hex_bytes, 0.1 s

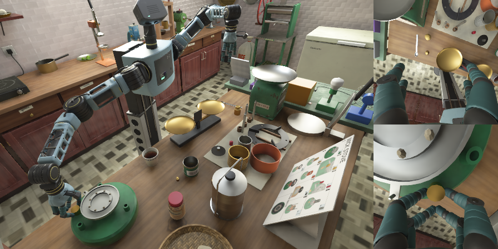R -505 735 428, 0 100 0, -19 0 -98, 26, tips 19 -21 130, 19 22 131, -19 5 126, -19 -6 126. L 219 396 1131, 0 100 0, -39 0 -92, 112, tips 19 66 131, 19 -66 131, -19 -66 131, -19 66 131. Base. Camera 815, -3 61 79, 100 5 0

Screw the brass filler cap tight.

8018097FF7FC7FD7A4CB08007AF80F80087381A80084281C8007BE81C800800800800800800000800800800800800800800800800800800800800800800
